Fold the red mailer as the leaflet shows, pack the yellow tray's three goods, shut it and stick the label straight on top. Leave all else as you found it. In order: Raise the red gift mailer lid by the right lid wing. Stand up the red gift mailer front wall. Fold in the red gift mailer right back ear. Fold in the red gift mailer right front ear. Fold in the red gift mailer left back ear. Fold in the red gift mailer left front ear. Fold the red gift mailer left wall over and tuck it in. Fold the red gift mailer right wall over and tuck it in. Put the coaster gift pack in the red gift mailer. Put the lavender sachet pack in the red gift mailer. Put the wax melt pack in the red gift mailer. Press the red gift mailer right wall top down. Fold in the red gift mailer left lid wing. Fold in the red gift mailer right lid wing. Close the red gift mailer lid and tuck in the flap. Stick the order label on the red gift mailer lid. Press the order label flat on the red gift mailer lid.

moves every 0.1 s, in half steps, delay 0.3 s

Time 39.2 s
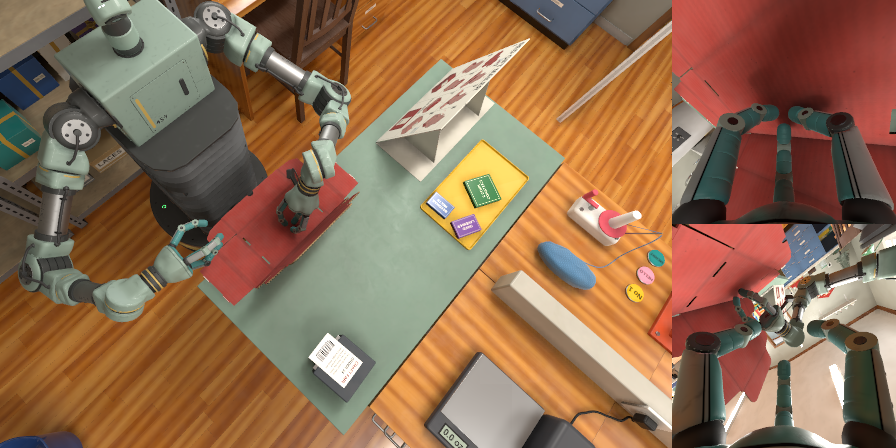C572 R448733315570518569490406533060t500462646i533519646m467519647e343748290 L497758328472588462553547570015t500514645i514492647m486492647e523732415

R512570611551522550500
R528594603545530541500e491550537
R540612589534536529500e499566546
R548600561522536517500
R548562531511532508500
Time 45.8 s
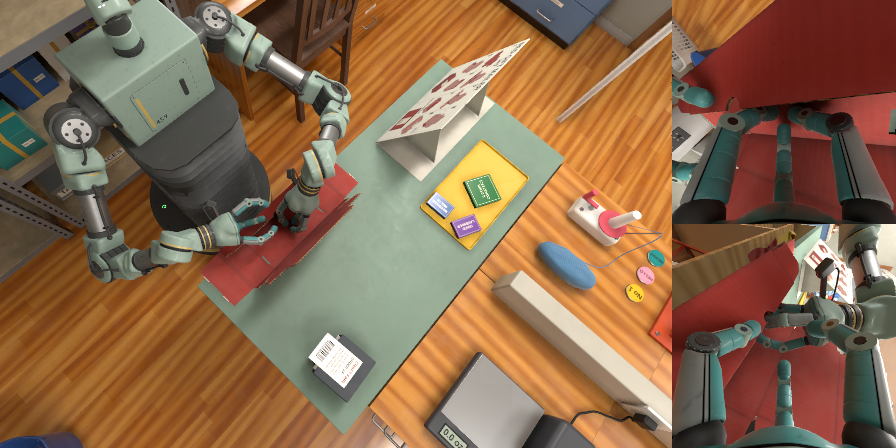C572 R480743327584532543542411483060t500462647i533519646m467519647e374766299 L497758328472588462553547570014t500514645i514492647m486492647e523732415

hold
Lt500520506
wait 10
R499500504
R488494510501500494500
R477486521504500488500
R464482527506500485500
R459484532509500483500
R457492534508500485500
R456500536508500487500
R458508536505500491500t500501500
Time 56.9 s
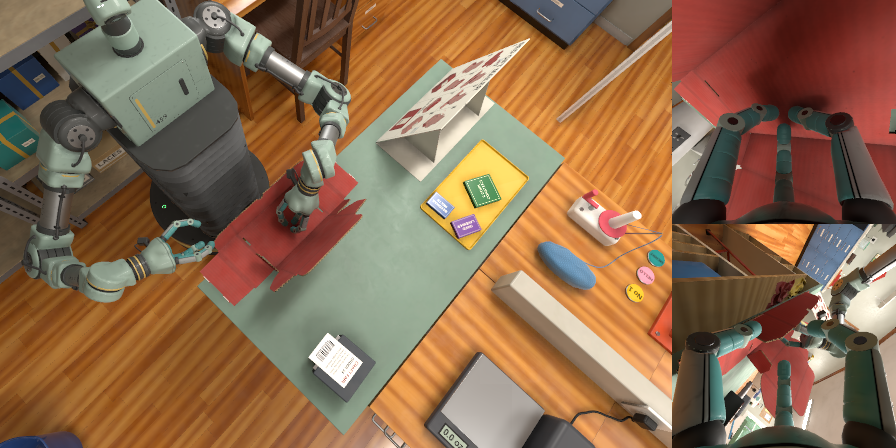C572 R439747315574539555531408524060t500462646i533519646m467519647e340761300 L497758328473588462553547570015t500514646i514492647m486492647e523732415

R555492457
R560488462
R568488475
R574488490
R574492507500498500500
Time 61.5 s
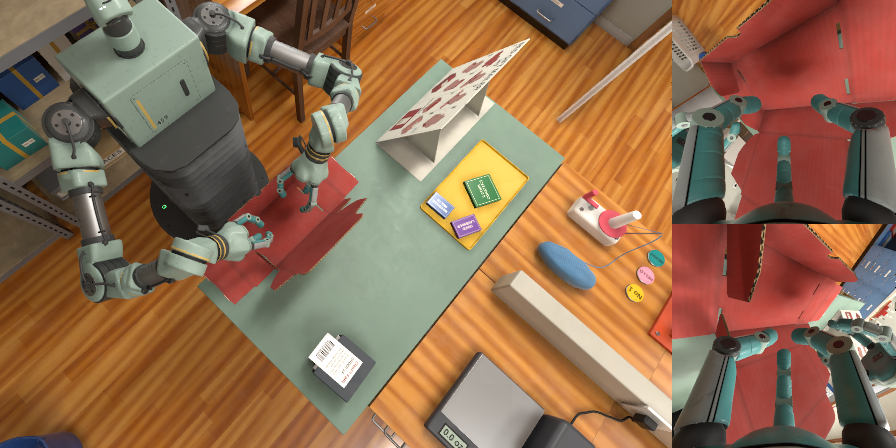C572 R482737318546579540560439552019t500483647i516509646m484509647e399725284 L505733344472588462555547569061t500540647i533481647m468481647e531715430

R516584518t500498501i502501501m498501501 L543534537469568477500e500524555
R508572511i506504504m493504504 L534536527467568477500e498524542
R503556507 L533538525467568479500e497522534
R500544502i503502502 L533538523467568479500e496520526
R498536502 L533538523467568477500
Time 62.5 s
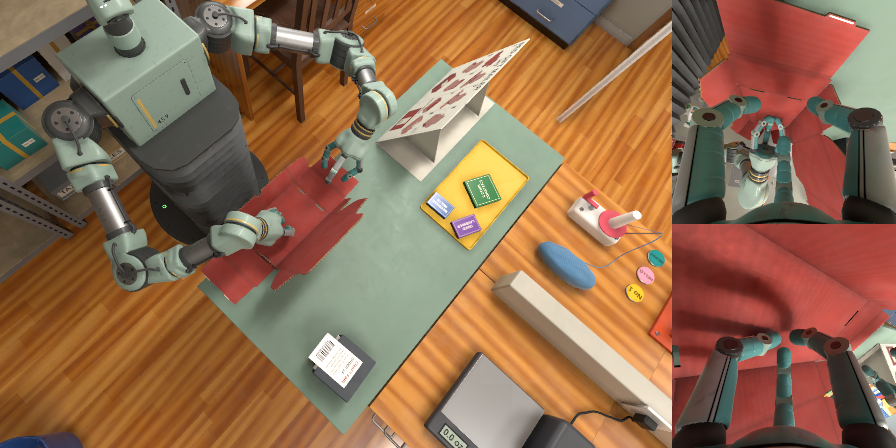C572 R490759326535588531566453558013t500488644i514508647m486508646e407733289 L526744362460580456591539486060t500538646i533481647m468481647e531721451

Rt500491504 L529512454
Rt500490505
Rt500488505
Rt500487506
R500508502500500500500t500487506
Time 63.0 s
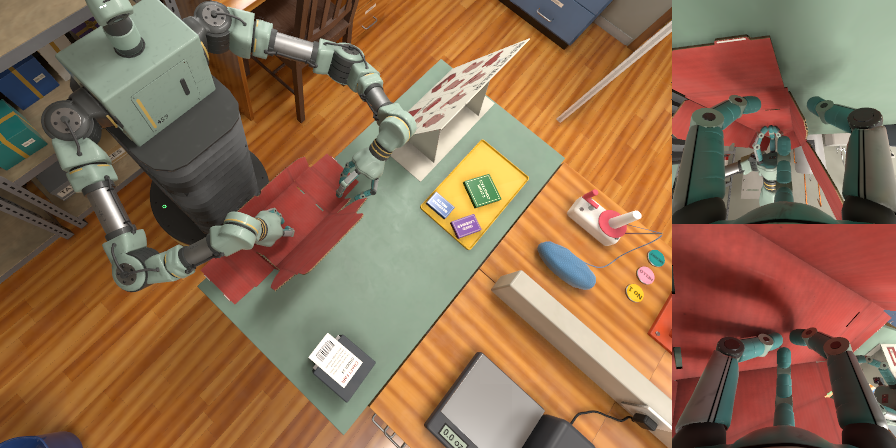C572 R490759325535588531566453558012t500489644i514508647m486508646e406733289 L537751352455579458587528459060t500538646i533481647m468481647e531720438

Rt500486506
Rt500486506
R498510502t500485506 L496498497
Rt500484506
Rt500483506
hold
Rt500482506
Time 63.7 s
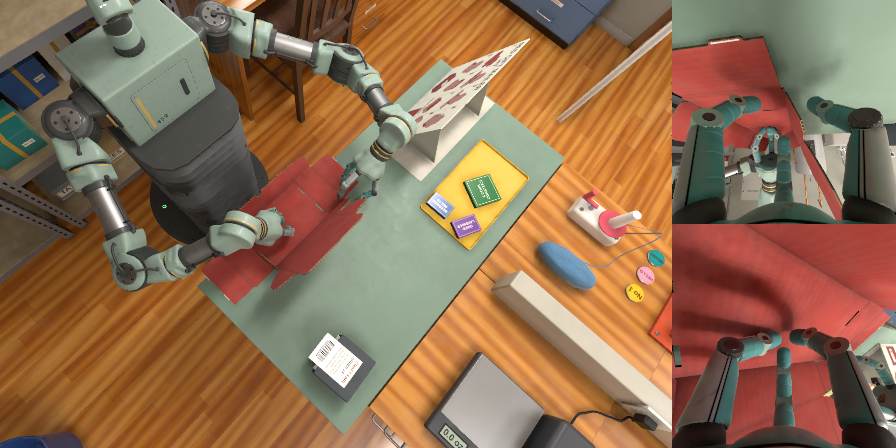C572 R490759326536588531566453558013t500488645i514508647m486508646e407733289 L537751352456579458587527460060t500538646i533481647m468481647e531720438

Rt500481506
hold
Rt500480506 L486506488497500506500
L466520467492500511500
L449528464490500517500
L446518484492498515500
L450502513496492516500
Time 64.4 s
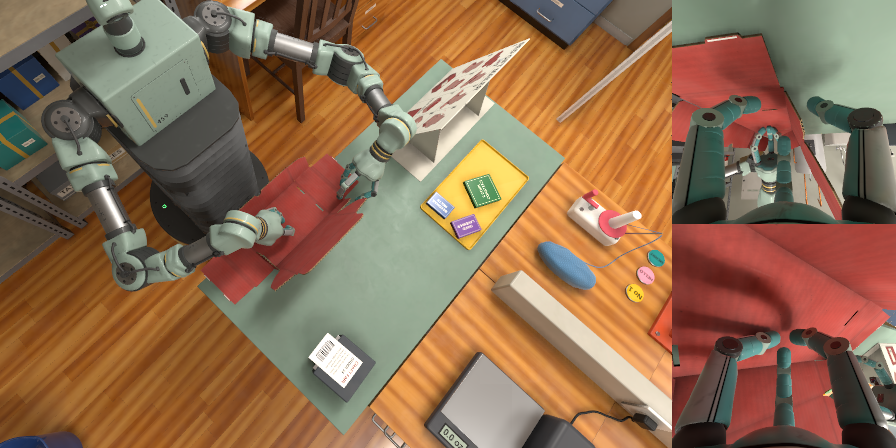C572 R490758326536588531566453559014t500486645i514508647m486508646e407733289 L536752350454577457587529459060t500538646i533481647m468481647e531721437

Rt500480507 L451484533499482518500
L446474537504470529500
L439468528504462539500
L434468513507456550500t500499500
L432470496509456552500e480562525
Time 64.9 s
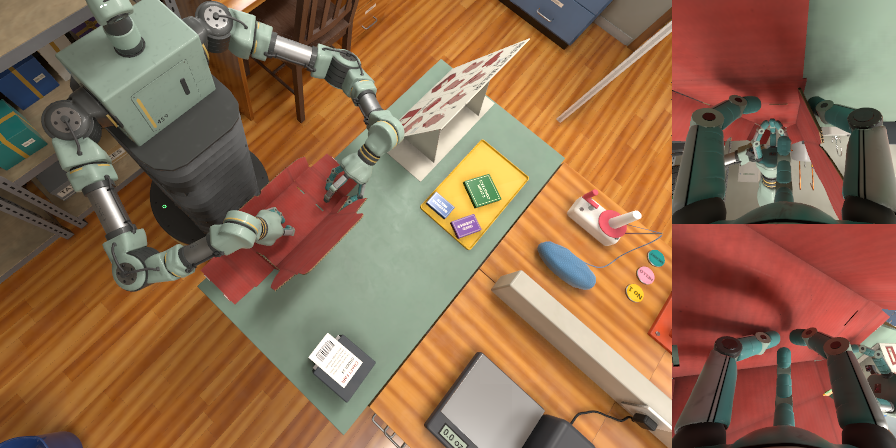C572 R490758326536588531566453559015t500486645i514508647m486508646e407733289 L525753351448570450585539465060t500539646i533481647m467481647e530729443

L432476478510460546500t500498500
L434482464509466534500
L440488451507472519500
L448494442505478511500t500498500
L459500435503480507500
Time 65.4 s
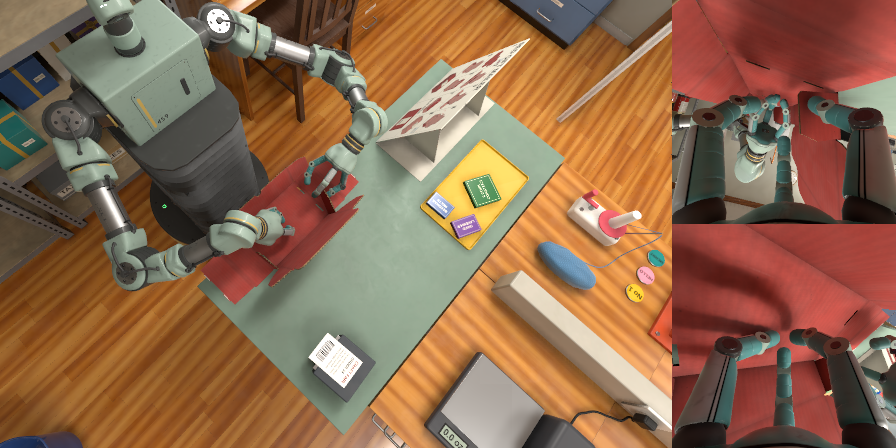C572 R490758326536588531566453559015t500486645i514508647m486508646e407733289 L513748351445556439576564490060t500539647i533481647m467481647e527738450

L472504429503482507500
L486508427503482505500
L503512426503482505500
L509512439502486502500
L507508463
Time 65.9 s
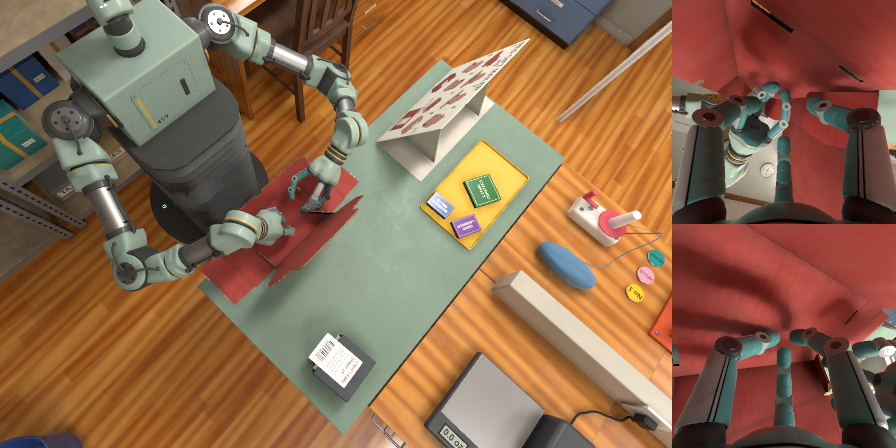C572 R490758326536588531566453559015t500486645i514508647m486508646e407733289 L505748337451554432571570505059t500537647i533481647m467481647e524744440

hold
Lt500501500
L500498500
hold
hold
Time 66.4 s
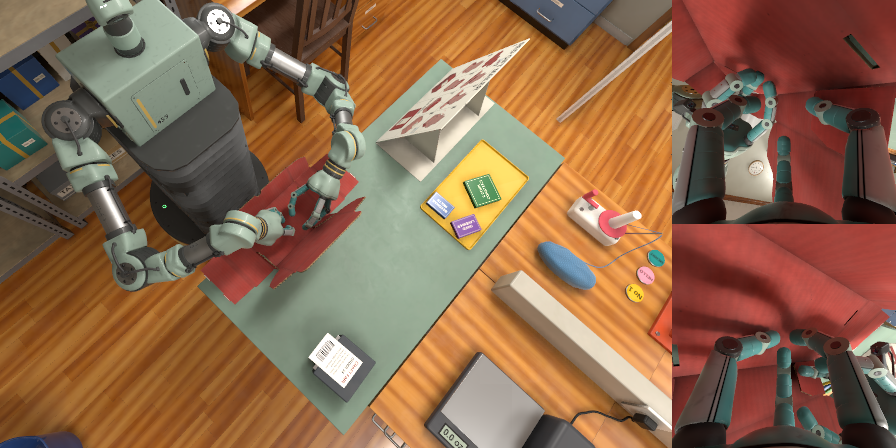C572 R490758326536588531566453559015t500486645i514508647m486508646e407733289 L506749329455554429570571510059t500537647i533481647m467481647e523745434

Lt500502500
L494494511500502500500
L487490534498508498500
L487486559499512496500
L493484574497516495500
L507486576497518495500
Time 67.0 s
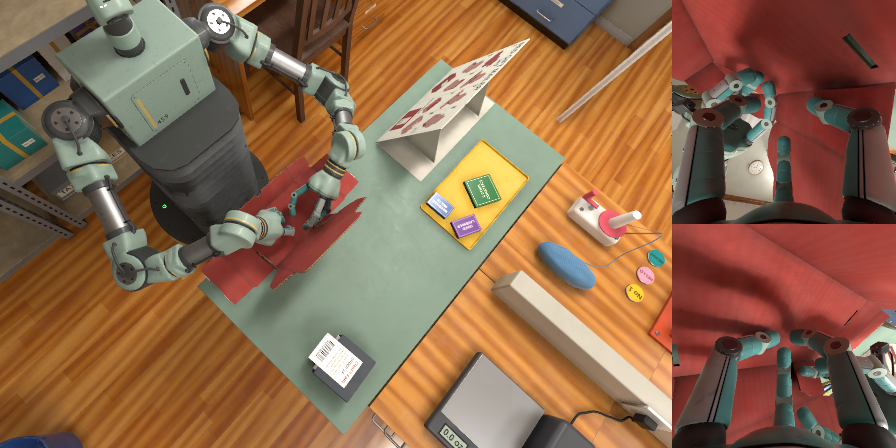C572 R490758326536588531566453559014t500486645i514508647m486508646e407733289 L506749329455554429570571510060t500538647i533481647m467481647e523745434

L522490572497520495500
L537496566495524493500t500499500
L550500558491526491500
L546502543491522491500
L531502527493514493500
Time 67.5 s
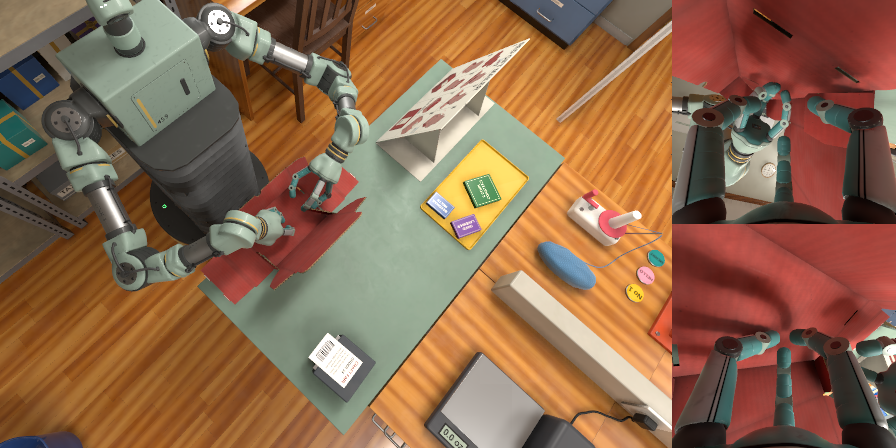C572 R490758326536588531566453559015t500486645i514508647m486508646e407733289 L506747343449554433572569501060t500539647i533481647m467481647e525743445

hold
hold
hold
hold
hold
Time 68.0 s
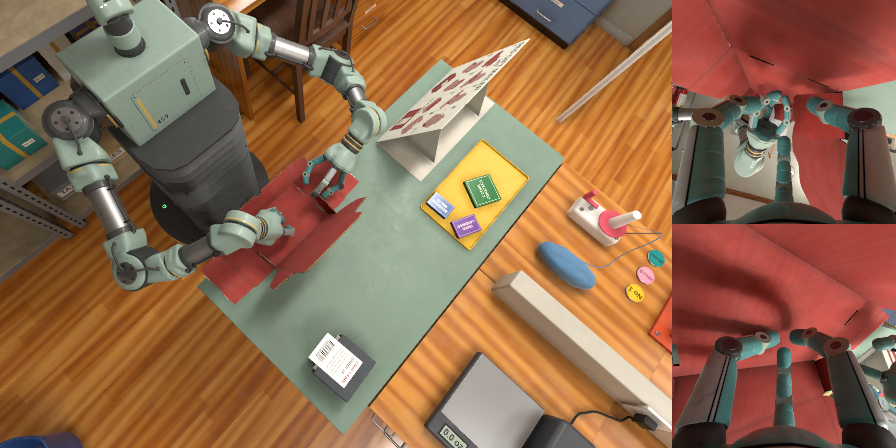C572 R490758326536588531566453559015t500486645i514508647m486508646e407733289 L514747351443554438575565488059t500538647i533481647m467481647e526740451

L516492543503494507500
L532486583506488515500
L532482604514474530500
L513482589518464543500
L493486566523456554500
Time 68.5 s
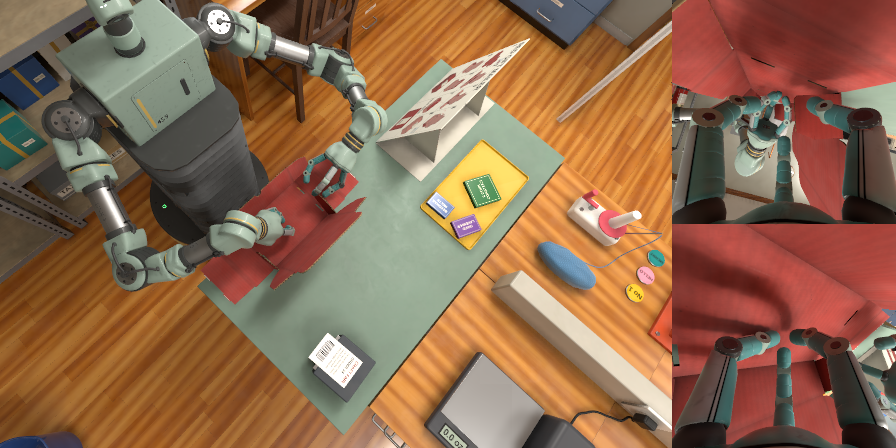C572 R490758326536588531566453559014t500486645i514508647m486508646e407733289 L515747354444554437574566490059t500538647i533481647m467481647e526740452

L482488552524454558500e469524574
L472490553524452560500
L457494558522454556500
L429504573518466543500
Rt500481506 L402514575512478528500
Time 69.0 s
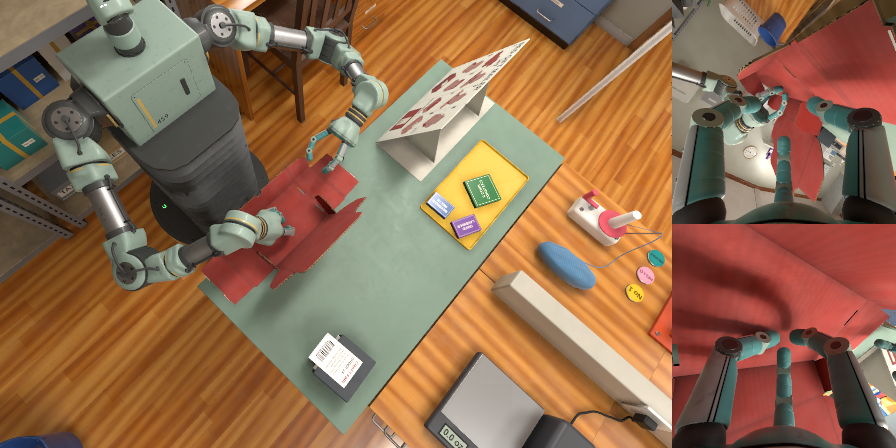C572 R490758326536588531566453559015t500486646i514508647m486508646e407733289 L516744371446543428544588520059t500538647i533481647m467481647e521742475

L400526536
L417534484
L457530449
L490518442
L522500449
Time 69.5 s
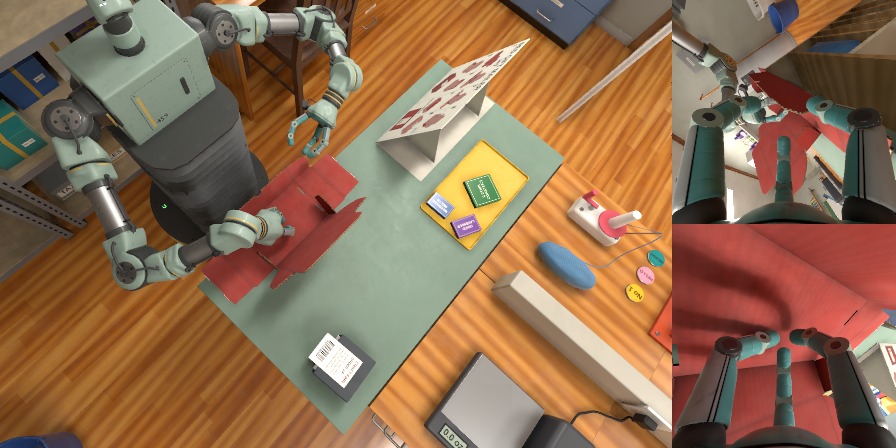C572 R490758326536588530566453559015t500486646i514508647m486508646e407733289 L500747381451539422521592533059t500538647i533481647m467481647e512742493

L539486453
L542478447
L537476441
L520476432
L506478428
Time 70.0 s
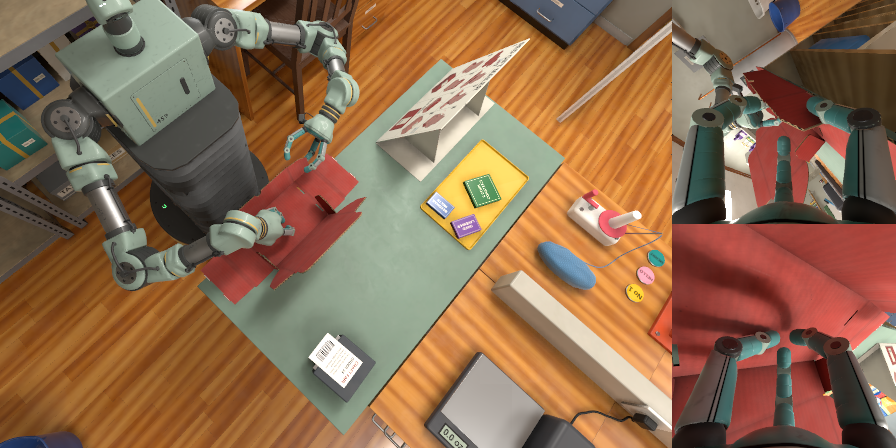C572 R490758326536588531566453559015t500486645i514508647m486508646e407733289 L503748371450539423521592533059t500538647i533481647m467481647e516747481

L488482426500504500500
L474488430500510500500
L459492437500518500500
L447498446500520498500
L435504460500524500500
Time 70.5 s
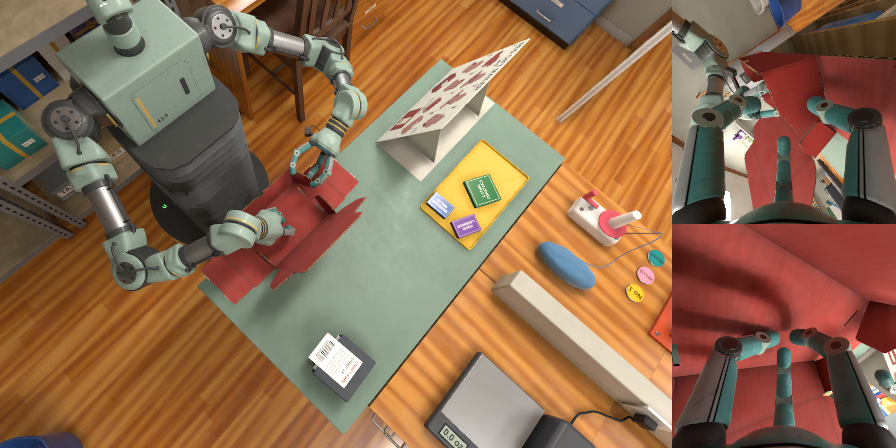C572 R490758326536588531566453559015t500486645i514508647m486508646e407732289 L505745356448539424522592533060t500538647i533481647m467481647e521748465

L429508472500524500500
L427514489500524500500
L429514502498520500500
L448512509500514500500
L471506506
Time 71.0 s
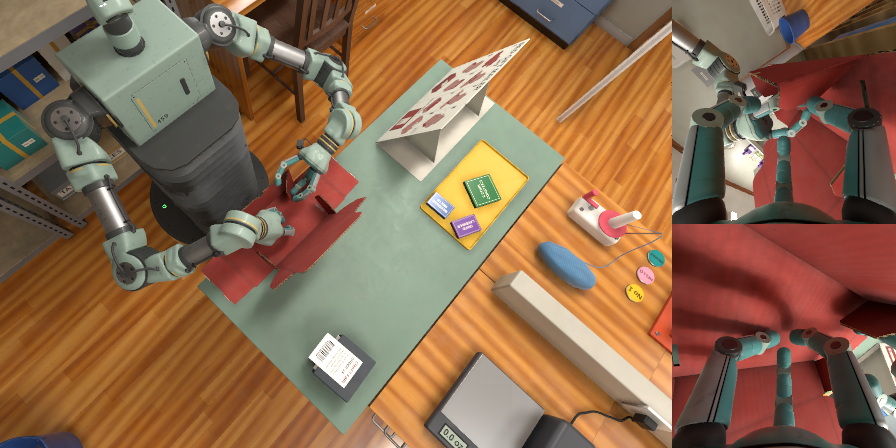C572 R490758326536588531566453559014t500486645i514508647m486508646e407732289 L494745349438539432526592529060t500538647i533481647m467481647e522749454

hold
hold
hold
hold
Lt500502501
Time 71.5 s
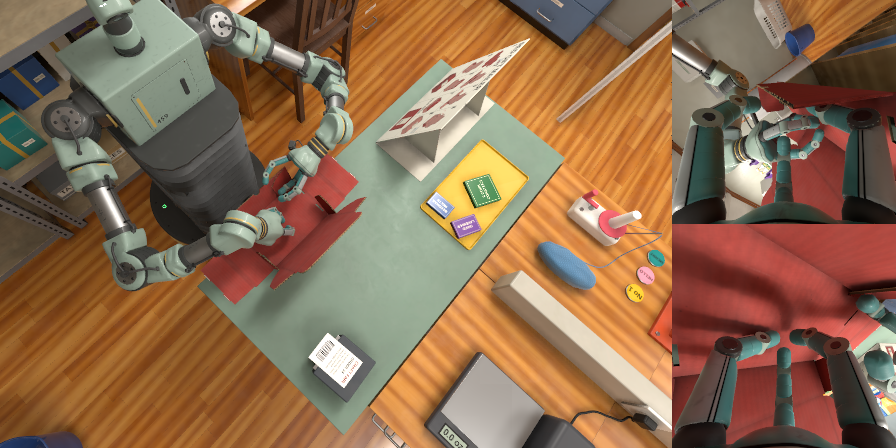C572 R490758326536588531566453559015t500486645i514508647m486508646e407732289 L486747350433539437529592527059t500537646i533481647m467481647e521751452

L500498498500498500500
L519492495500494500500
L542486492500486500500t500503500
L563482495500480500500e505494511
L568482506500476500500
L568486522500476500500t500499500
L562490535500476500500
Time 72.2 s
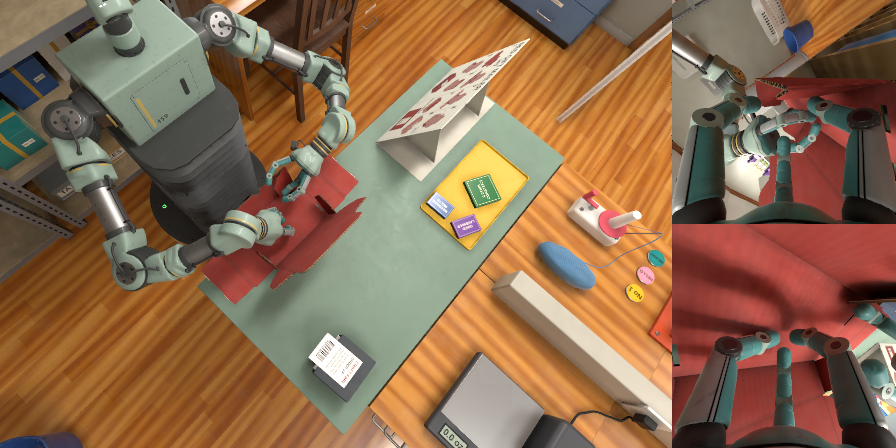C572 R490758326536588531566453559014t500486645i514508647m486508646e407733289 L490746349436539434527592528060t500539647i533481647m467481647e521750452

L551496550500478500500
L540500556500482500500
L526500544500488500500
hold
hold
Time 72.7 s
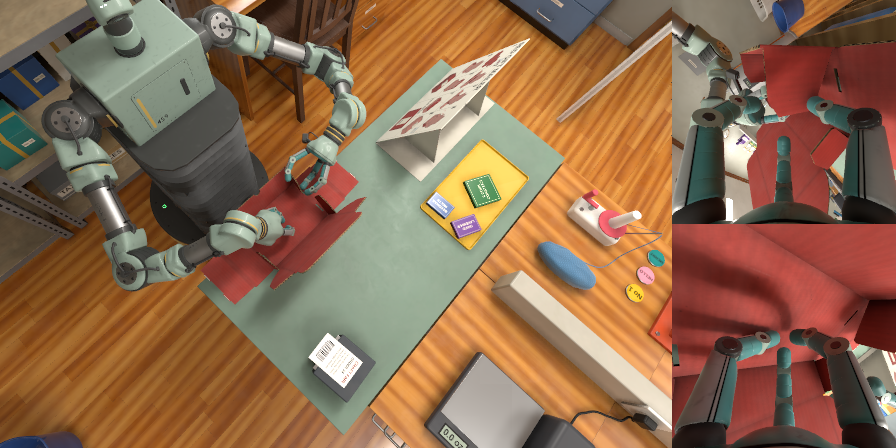C572 R490758326536588531566453559015t500486645i514508647m486508646e407733289 L504745356448539424522592532060t500538647i533481647m467481647e521748464

hold
hold
hold
L491494545t500505500i504498500m495497500
L487490593498500500500
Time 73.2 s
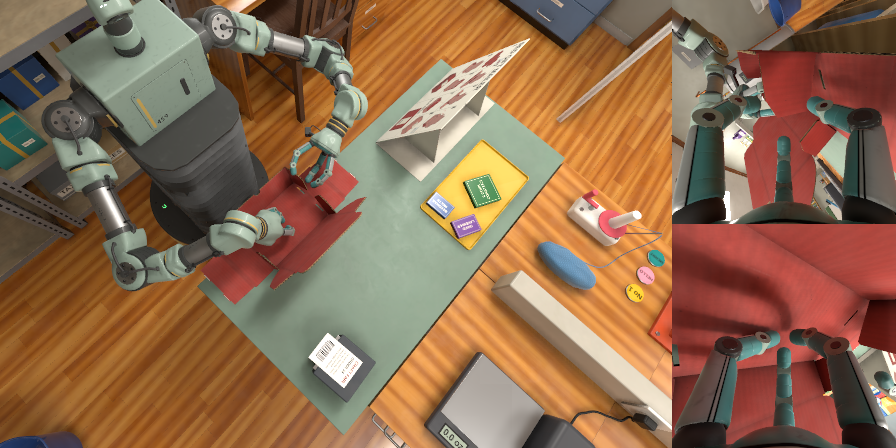C572 R490758326536588531566453559015t500486645i514508647m486508646e407733289 L506745359450539423521592533060t500538647i533481647m467481647e520748468

L485496633496496501500
L486510641491494505500i502499500
L492532622485488508500e433452654
L498552599480486511500e433452632
L505568578478482511500e435466604
L509594564478482513500e429516571
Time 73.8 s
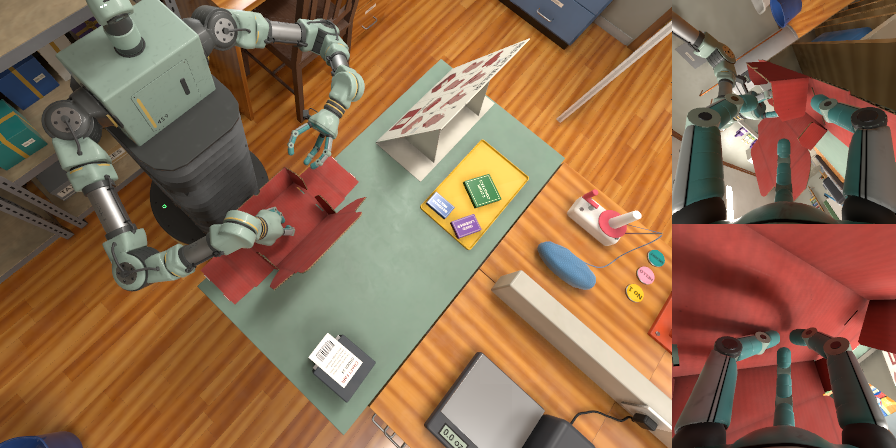C572 R490758326536588531566453559015t500486645i514508647m486508646e407733289 L504745379452536420519593531069t500543647i537479647m463478646e511742494

L513614552480484511500e426562540
L516622527485488508500
L524608499
L532572472
L540530459502502500500
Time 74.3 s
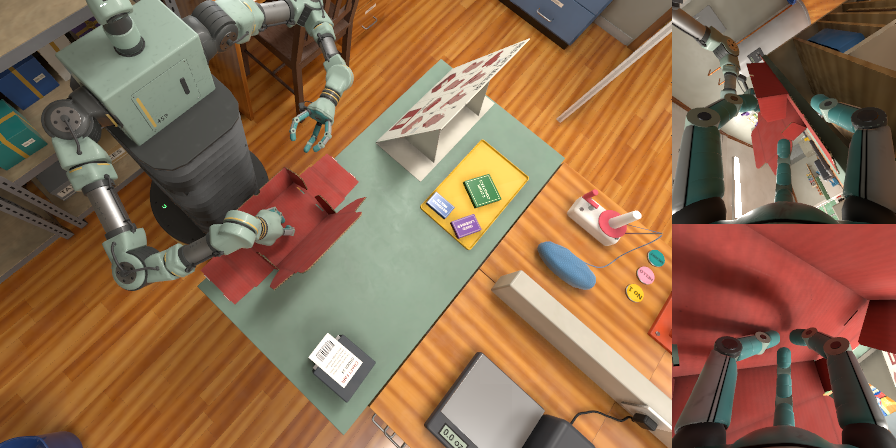C572 R490758326536588531566453559015t500486645i514508647m486508646e407733289 L506762394459519411508598518070t500543647i537479647m463478646e497745509

L535478471502510500500
L524440485502520500500
L510416497500528498500
L503406496500534498500
L493406491500536498500
